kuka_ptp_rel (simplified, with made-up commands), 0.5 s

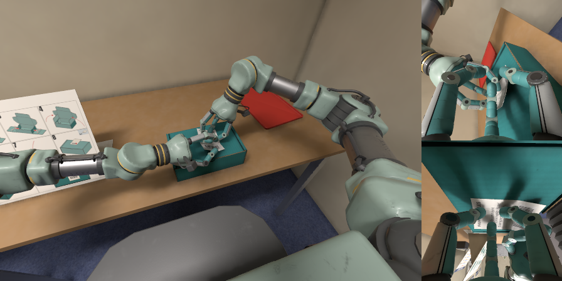R joints 74 45 -69 97 -110 94 50, 516 -153 899, 0 47 -88, -88 43 22, 24, tips 0 -20 147, 19 12 147, -16 9 146. L joints 80 27 -106 114 -16 -13 147, 443 -139 928, 18 -95 -24, -77 1 -64, 25, tips 0 22 145, 17 -10 145, -17 -10 145. Torso joints 304. Base. Head -17 47. Camera 99 -24 1338, 64 -20 -74, -30 -95 0

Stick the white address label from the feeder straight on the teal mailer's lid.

R: PTP_REL {A1 0.01, A2 -0.04, A3 -0.01, A4 -0.09, A5 0.01, A6 0.02, A7 -0.05}
R: GRIP(33.2)
R: SET_index({index_x -2.4, index_y -3.4, index_z -0.6})
L: PTP_REL {A1 -8.07, A2 15.07, A3 14.79, A4 1.18, A5 -5.21, A6 24.99, A7 -10.30}
L: GRIP(31.5)
L: SET_thumb({thumb_x 0.0, thumb_y 5.9, thumb_z 3.0})
L: SET_index({index_x 10.1, index_y -5.6, index_z 3.8})
L: SET_middle({middle_x -10.4, middle_y -5.4, middle_z 3.7})
